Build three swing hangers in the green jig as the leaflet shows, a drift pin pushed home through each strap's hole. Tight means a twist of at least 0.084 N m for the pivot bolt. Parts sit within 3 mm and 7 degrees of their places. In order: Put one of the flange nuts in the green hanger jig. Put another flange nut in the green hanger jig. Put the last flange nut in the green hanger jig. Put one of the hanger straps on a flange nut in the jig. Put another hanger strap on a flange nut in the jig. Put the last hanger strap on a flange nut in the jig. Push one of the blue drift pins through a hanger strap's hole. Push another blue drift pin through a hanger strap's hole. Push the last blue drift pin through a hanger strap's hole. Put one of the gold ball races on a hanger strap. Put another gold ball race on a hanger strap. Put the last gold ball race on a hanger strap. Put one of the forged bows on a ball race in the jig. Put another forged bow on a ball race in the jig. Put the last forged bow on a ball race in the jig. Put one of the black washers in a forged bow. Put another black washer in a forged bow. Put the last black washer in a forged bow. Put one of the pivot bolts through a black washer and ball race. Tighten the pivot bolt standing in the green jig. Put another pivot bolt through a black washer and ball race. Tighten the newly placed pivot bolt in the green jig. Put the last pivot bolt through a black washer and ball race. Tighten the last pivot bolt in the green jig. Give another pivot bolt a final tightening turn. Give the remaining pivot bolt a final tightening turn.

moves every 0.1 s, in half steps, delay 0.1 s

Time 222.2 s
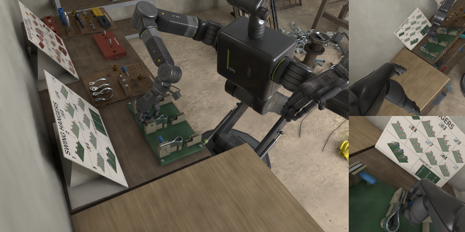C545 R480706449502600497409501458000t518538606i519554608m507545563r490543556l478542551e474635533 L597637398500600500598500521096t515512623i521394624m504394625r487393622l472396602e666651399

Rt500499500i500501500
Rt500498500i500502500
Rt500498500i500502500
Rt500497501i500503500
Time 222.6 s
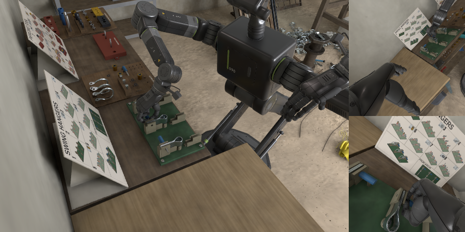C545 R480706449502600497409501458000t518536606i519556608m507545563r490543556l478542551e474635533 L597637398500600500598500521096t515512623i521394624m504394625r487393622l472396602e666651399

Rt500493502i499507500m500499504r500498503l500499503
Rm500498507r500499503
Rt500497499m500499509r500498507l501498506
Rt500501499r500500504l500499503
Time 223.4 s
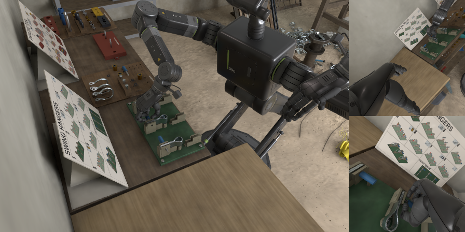C545 R480704450501600498410500456007t518531607i518563608m507544573r490541562l478540557e474634533 L597637397500600500598500521096t515512623i521394624m504394625r487393622l472396602e666651399

R468498569t500501500i500499500r500499502e488500571
R468516567t500502500i500496500e488508569
R480526544
R495528512t500503500
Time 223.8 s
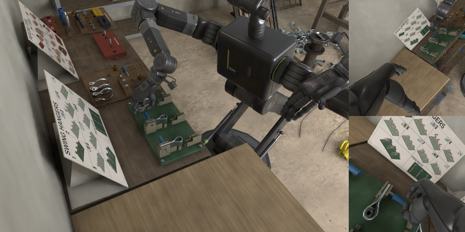C545 R475702461500600500410500456003t518534606i518560608m507544574r490540566l479539559e472633545 L597637398500600500598500521096t515512623i521394624m504394625r487393622l472396602e666651399

R507522487t500500499i500499500
R514510477t500503498i501496498m500500499r500500499l500500499
R514502479t499500500i500499500m499500500r500500501l500500501
R511498485t501500500i500499499
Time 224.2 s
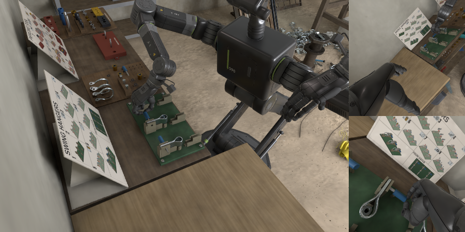C545 R475707461500600500410500456000t518536606i519556608m507544574r490540566l478539559e472636544 L597637397500600500598500521096t515512623i521394624m504394625r487393622l472396602e666651399

R505498492t500502499i500498499m500500499r500500499l501500499
Rm500500497r500500497l501500497
hold
Rt500501500m500500497r500500497l501500497
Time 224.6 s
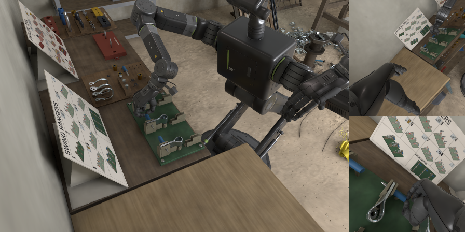C545 R476707458500600500410500456000t518538605i519554607m506544572r490540565l479539558e472636541 L597637398500600500598500521096t515512623i521394624m504394625r487393622l472396602e666651399

Rm500500497r500500497
R500494504t500500501i500501500
R495480514t500498501i500502501m500499500r500501500
R489466531t500495501i499506501m500500502r500500502l500500502
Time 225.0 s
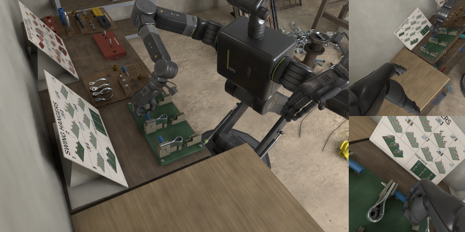C545 R476707458500600500410500456000t518539605i519554607m506544569r490540561l479539555e472635541 L597637398500600500598500521096t515512623i521394624m504394625r487393622l472396602e666651399

R479458558t500494501i499507501r500501503e500484572
R473458581t500495501i499506501m500500502r500501503e502488596
R466464595m500500502r500500502l500500502e506500612
R465472601m500500502r500500502e510514618
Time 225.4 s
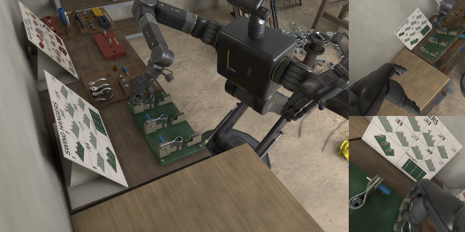C545 R472699470500600500410500456005t517533606i518561608m506543571r490541564l479539557e472633554 L597637398500600500598500521096t515512623i521394624m504394625r487393622l472396602e666651399

R465482603m500500502l500500502e514530619
R465486603m500500502e522536619
R465492603e530544614
R465496603
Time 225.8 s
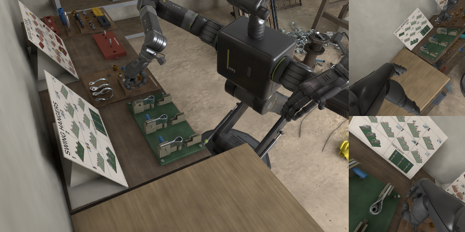C545 R464695491500600500410500456005t517532606i518562608m506543573r490541566l479539559e475638578 L597637398500600500598500521096t515512623i521394624m504394625r487393622l472396602e666651399

R465498603
R463500604
R463504604
R463506604
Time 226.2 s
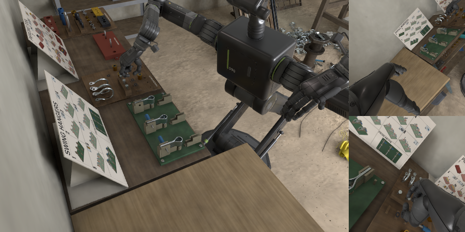C545 R456695512500600500410500455006t517532606i518562608m506543574r490541566l479539560e484651600 L597637398500600500598500521096t515512623i521394624m504394625r487393622l472396602e666651399

R465512603
R465516601
R466520595e562570545
R469522587e555564531
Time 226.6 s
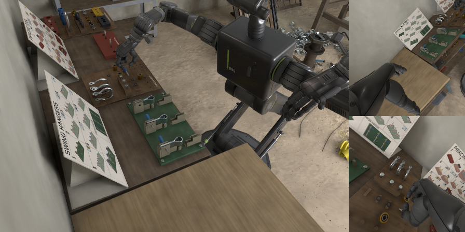C545 R449698533500600500410500456006t517532606i518562608m506543574r490541566l479539560e497667615 L597637398500600500598500521096t515512623i521394624m504394625r487393622l472396602e666651399

R478522566
R484518544
R492510521
hold
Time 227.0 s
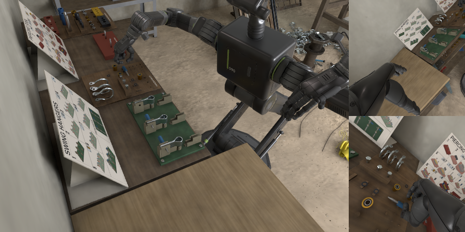C545 R445702545500600500410500456006t517532606i518562608m506543574r490541566l479539560e506677620 L597637398500600500598500521096t515512623i521394624m504394625r487393622l472396602e666651399

hold
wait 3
R500500496
hold
hold
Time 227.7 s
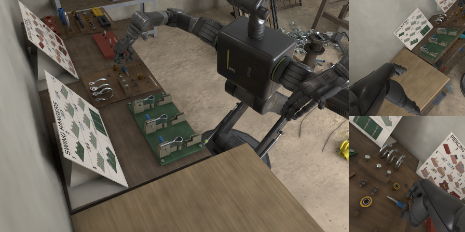C545 R445703546500600500410500456006t517532606i518562608m506543574r490541566l479539560e506677620 L597637398500600500598500521096t515512623i521394624m504394625r487393622l472396602e666651399

hold
R500498500
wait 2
R503520492
R509540485500502500500
R509548483
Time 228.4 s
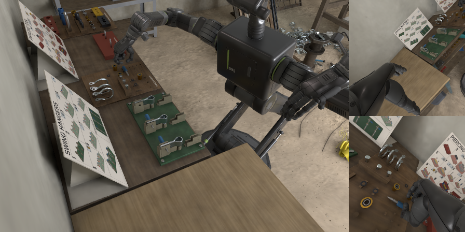C545 R445704545500600500410500456006t517532606i518562608m506543574r490541566l479539560e506677620 L597637398500600500598500521096t515512623i521394624m504394625r487393622l472396602e666651399

R507542487500502500500e502506500
R503534494
R502528498
R500516500
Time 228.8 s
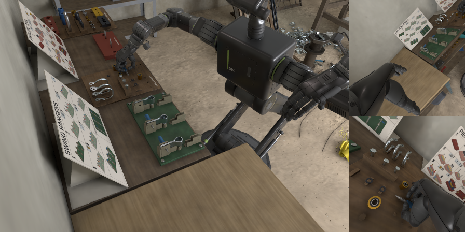C545 R446713542500600500410500457006t517532606i518562608m506543574r490541566l479539560e507678620 L597637398500600500598500521096t515512623i521394624m504394625r487393622l472396602e666651399

hold
hold
Rt500503500i500497500
Rt500505500i501495500
Ri501494500
